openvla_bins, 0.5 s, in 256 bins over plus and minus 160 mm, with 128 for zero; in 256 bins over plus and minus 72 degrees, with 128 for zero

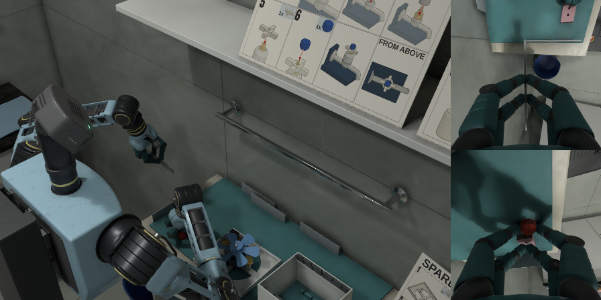R -136 240 1744, -16 51 85, -87 32 -36, 21, tips 18 -15 130, 19 22 131, -19 7 130, -19 -6 130. L -221 20 1794, 29 61 74, -67 68 -30, 0, tips 19 6 131, 19 -8 130, -19 -7 131, -19 7 131. Camera 1264, -5 -80 -60

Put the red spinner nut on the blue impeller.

143 118 108 128 128 128 14 128 128 128 128 129 129 128 128 128 128 127 128 128 128 128 128 128 128 0 128 128 128 128 128 128 128 128 128 128 128 128
